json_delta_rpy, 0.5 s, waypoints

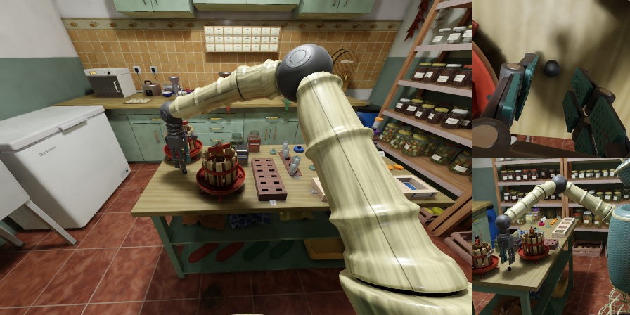R 783 141 68, 0 0 -100, -96 29 0, 42. Base. Head -9 33. Camera 138 -14 488, 83 -13 -54, -16 -99 0

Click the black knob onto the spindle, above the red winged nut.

{"arm": {"position": {"x": -0.4, "y": -1.7, "z": -43.7}, "rotation": {"roll": 0.1, "pitch": -0.1, "yaw": -0.2}}}
